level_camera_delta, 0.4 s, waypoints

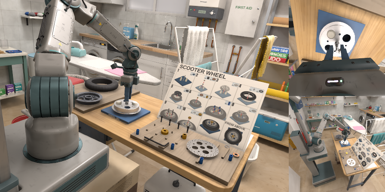R -42 396 1009, 0 100 0, 28 0 96, 23. Base. Camera 482, 4 35 94, 99 -10 0

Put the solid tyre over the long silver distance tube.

R486452518500500500537 B500500500
